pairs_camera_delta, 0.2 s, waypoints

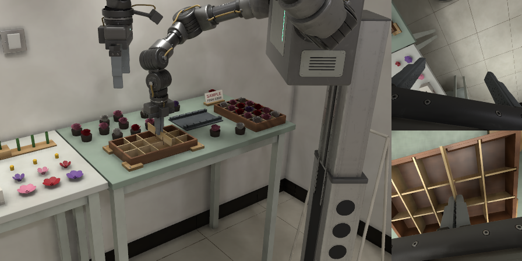R -142 2 1649, -3 90 44, 81 -24 54, 2. L -173 -130 998, -1 92 40, 2 40 -92, 110. Base. Camera 738, 1 -92 -40

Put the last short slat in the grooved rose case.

R: position x=+0 y=+4 z=-1 rotation rx=-0.7 ry=+0.3 rz=-0.7 grip=-2 | L: position x=+0 y=+0 z=+0 | base forward=+0 left=+0 turn_left=+0.0
